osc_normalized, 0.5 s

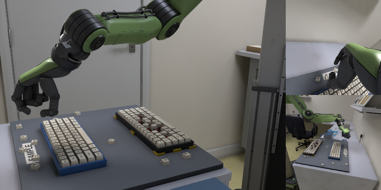R 487 -571 130, 11 -4 -99, 5 -100 4, 14, tips 17 27 107, 17 68 108, 6 44 74, -10 41 66. Base. Camera 1003 -131 364, -90 -33 -28, -35 94 1

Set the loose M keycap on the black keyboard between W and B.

[-0.005, 0.001, -0.311, 0.000, 0.000, 0.000, 0.71, 0.000, 0.000, 0.000, 0.000, 0.000, 0.000, 0.000, 0.000, 0.000, 0.000, 0.000, 0.000, 0.000, 0.000, 0.000]
